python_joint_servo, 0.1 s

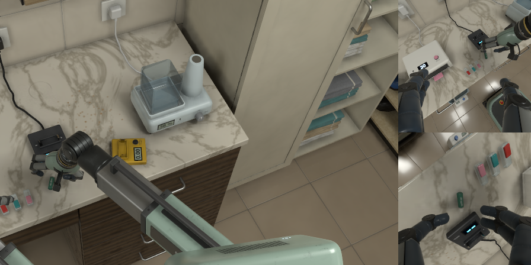R joints -22 86 132 5 -64 -38, 640 89 852, 32 22 -92, 46 81 35, 50, tips 0 -34 132, 12 33 132, -12 33 132. L joints 26 106 22 29 -85 29, 557 285 1037, 51 -29 -81, -59 -81 -8, 126, tips 0 75 145, 12 -74 147, -12 -74 147. Torso joints 602. Camera -176 251 2306, 44 -34 -83, -45 -88 12
right.servo_j([-0.381, 1.508, 0.132, 0.095, -1.118, -0.666])
right.gripper.move(0.050)
right.move_thumb(0.000, -0.034, 0.132)
right.move_index(0.012, 0.033, 0.132)
right.move_middle(-0.012, 0.033, 0.132)
left.servo_j([0.450, 1.856, 0.022, 0.504, -1.477, 0.514])
left.gripper.move(0.126)
left.move_thumb(0.000, 0.075, 0.145)
left.move_index(0.012, -0.074, 0.147)
left.move_middle(-0.012, -0.074, 0.147)
torso.move(0.602)

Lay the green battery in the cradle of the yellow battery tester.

right.servo_j([-0.378, 1.503, 0.135, 0.103, -1.126, -0.669])
